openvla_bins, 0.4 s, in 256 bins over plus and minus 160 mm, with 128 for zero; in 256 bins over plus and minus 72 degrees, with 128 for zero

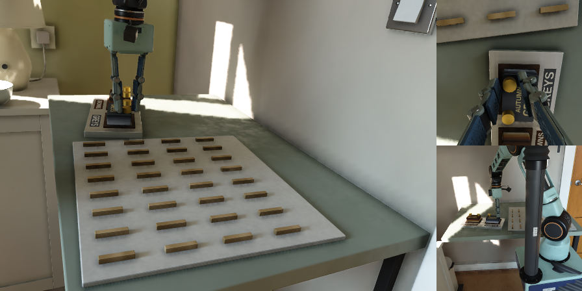R -215 -102 853, -12 92 37, -86 10 -51, 29. Base. Camera 319, 11 -92 -37

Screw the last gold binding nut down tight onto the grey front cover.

130 95 110 128 128 128 126 128 128 128
